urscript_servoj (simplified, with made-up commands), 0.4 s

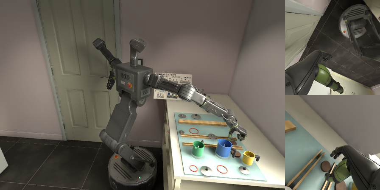R joints 63 108 -100 66 128 -26 -20, 219 -792 60, 1 0 -100, 77 -64 0, 58, tips 15 11 124, 24 83 125, 6 83 125, -10 40 66, -22 39 59. L joints 16 133 -61 138 116 -70 31, 24 378 162, -88 -37 -30, -21 -25 94, 96, tips 15 12 123, 21 -106 124, 4 -106 125, -13 -107 122, -28 -104 102. Torso joints 457. Base. Camera -857 -976 785, 64 64 -42, 71 -70 2
right: servoj([1.1050, 1.8792, -1.7467, 1.1480, 2.2293, -0.4487, -0.3408])
right: rq_move(102)
right: set_thumb([0.015, 0.011, 0.124])
right: set_index([0.024, 0.083, 0.125])
right: set_middle([0.006, 0.083, 0.125])
right: set_ring([-0.010, 0.040, 0.066])
right: set_little([-0.022, 0.039, 0.059])
left: servoj([0.2848, 2.3271, -1.0570, 2.4125, 2.0188, -1.2291, 0.5461])
left: rq_move(0)
left: set_thumb([0.015, 0.012, 0.123])
left: set_index([0.021, -0.106, 0.124])
left: set_middle([0.004, -0.106, 0.125])
left: set_ring([-0.013, -0.107, 0.122])
left: set_little([-0.028, -0.104, 0.102])
set_torso([0.457])
set_base([0.000, 0.000, 0.0000])

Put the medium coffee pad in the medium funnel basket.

right: servoj([1.1121, 1.8713, -1.7683, 1.1482, 2.2384, -0.4325, -0.3452])
right: set_thumb([0.015, 0.010, 0.124])
right: set_middle([0.006, 0.084, 0.125])
right: set_little([-0.021, 0.039, 0.059])
